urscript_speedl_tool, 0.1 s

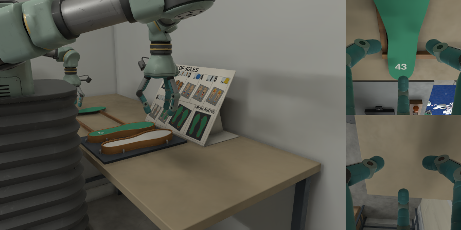R -33 187 781, -1 100 0, 98 1 20, 60, tips 0 -38 146, 33 19 146, -33 19 147. L -514 310 1419, -3 100 -2, 91 1 -41, 69, tips 0 43 147, 37 -21 147, -37 -22 146. Base. Camera 1176, 0 26 97, 100 1 0

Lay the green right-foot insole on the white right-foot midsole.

speedl(in_tool([-0.017, 0.009, -0.008, 0.00, 0.00, 0.00]), a=5) # right
rq_move(147) # right
set_thumb([0.000, 0.000, 0.000]) # right
set_index([0.000, 0.000, 0.000]) # right
set_middle([0.000, 0.000, 0.000]) # right
speedl(in_tool([0.000, 0.000, 0.000, 0.00, 0.00, 0.00]), a=5) # left
rq_move(130) # left
set_thumb([0.000, 0.000, 0.000]) # left
set_index([0.000, 0.000, 0.000]) # left
set_middle([0.000, 0.000, 0.000]) # left
set_base([0.000, 0.000, 0.00])
